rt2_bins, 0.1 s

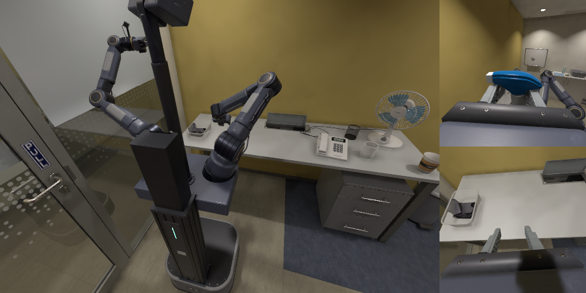R 472 -74 1018, 71 0 -71, 0 -100 0, 52. L 424 266 1511, 34 -94 -1, -94 -34 -6, 55. Base. Camera -591 -356 1607, 78 24 -58, 26 -96 -6

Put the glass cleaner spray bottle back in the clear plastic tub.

0 128 128 128 128 128 128 135 128 128 128 128 128 128 131 128 128 128
